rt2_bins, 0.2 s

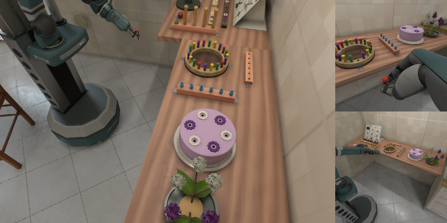R 589 76 1003, 35 51 -79, 82 -57 0, 1, tips 15 35 124, 16 58 126, 7 44 67. Base. Camera 1093 -607 1537, -27 53 -80, 89 45 0

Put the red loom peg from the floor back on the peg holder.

0 128 128 139 128 128 128 255 128 128 128 128 128 128 128 128 128 128 128 128
